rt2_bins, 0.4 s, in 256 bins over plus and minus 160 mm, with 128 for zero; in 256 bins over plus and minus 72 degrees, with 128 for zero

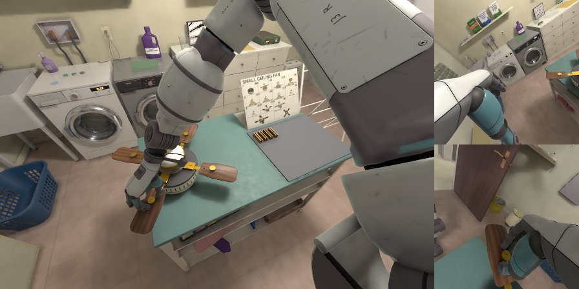R 496 67 123, 1 0 -100, -32 95 0, 30, tips 21 33 153, 34 83 155, 9 83 155. L 454 477 558, 0 0 -100, -100 0 0, 119, tips 21 14 152, 30 -130 154, 6 -130 154. Base. Head -25 46. Camera 152 -34 683, 63 -29 -72, -42 -91 0

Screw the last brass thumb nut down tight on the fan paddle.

0 127 130 129 129 128 196 190 128 128 128 128 128 128 128 128 128 128 128 128 128 128 128 0 128 128 128 128 128 128 128 128 128 128 128 128 128 128
